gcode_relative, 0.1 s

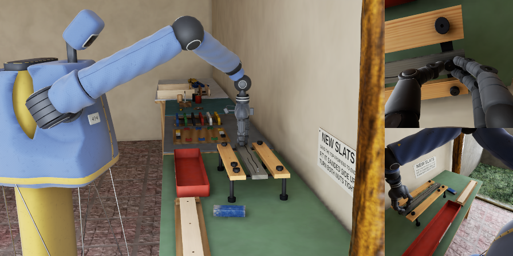R 714 291 140, -1 1 -100, -3 100 1, 15, tips 0 -20 176, 15 19 178, -15 16 178. Base. Camera 926 -1608 650, -22 95 -23, 97 22 -3

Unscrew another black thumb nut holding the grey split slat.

G91 G1 X0.2 Y0.2 Z-0.6 A0.2 B0.2 C9.6 S0.6
